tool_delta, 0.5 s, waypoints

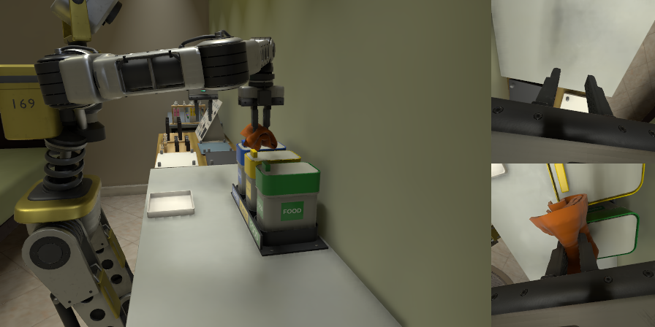R 40 175 916, 1 100 0, 98 -1 21, 17. L -164 205 1378, 0 100 1, -98 0 -21, 38. Base. Camera 457, 0 27 96, 100 0 0

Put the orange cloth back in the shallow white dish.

R623372587500500500493 L500500500500500500500
